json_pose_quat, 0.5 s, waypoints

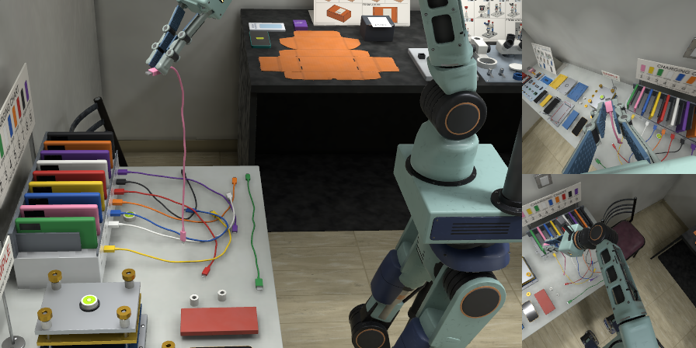R 615 14 498, 53 48 -70, 67 -74 0, 15. Base. Camera 532 1285 1041, -8 -84 -53, -100 7 4
{"arm": {"position": [0.615, 0.014, 0.498], "rotation": [0.140, -0.860, -0.332, -0.362], "gripper": 0.015}, "base": [0.000, 0.000, 0.000]}

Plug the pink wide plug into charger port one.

{"arm": {"position": [0.615, 0.012, 0.498], "rotation": [0.141, -0.861, -0.332, -0.360], "gripper": 0.000}}
